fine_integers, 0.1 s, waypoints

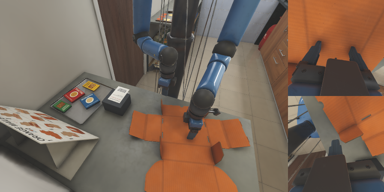R 284 -105 98, -2 3 -100, 92 -40 -3, 0. L 448 15 15, 0 0 -100, -100 5 0, 80. Base. Camera 791 -178 610, -68 -6 -73, -6 100 -2
28442,-10476,9811,-25945,-17015,-2,0,44777,1522,1483,21653,-22748,24,8004,0,0,0

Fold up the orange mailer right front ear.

27081,-11516,9689,-22806,-21617,104,2,44628,1542,570,21613,-22728,-62,8037,-3,7,9
